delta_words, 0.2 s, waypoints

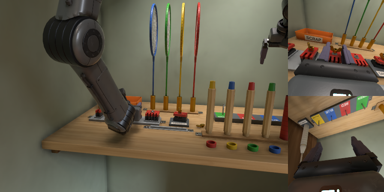R 499 50 832, 18 82 54, -94 -2 34, 94. L -40 250 905, 18 -1 98, 98 0 -18, 37. Base. Camera 318, 0 22 97, 100 -1 0

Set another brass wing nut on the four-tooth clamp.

R right 0 L down 4 close 10 B500500500
